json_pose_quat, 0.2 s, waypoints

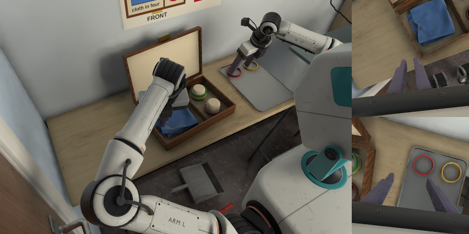R 619 -228 912, 30 4 -95, 11 -99 -1, 82. L 453 240 993, 26 2 -97, -25 -96 -8, 19. Base. Camera -22 452 1652, 55 -32 -77, -48 -88 2
{"right": {"position": [0.619, -0.228, 0.912], "rotation": [0.012, -0.987, -0.053, -0.154], "gripper": 0.082}, "left": {"position": [0.453, 0.240, 0.993], "rotation": [0.027, -0.983, 0.130, -0.126], "gripper": 0.019}, "base": [0.000, 0.000, 0.000]}

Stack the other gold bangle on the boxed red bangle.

{"right": {"position": [0.645, -0.283, 0.911], "rotation": [0.010, -0.986, -0.052, -0.156]}}
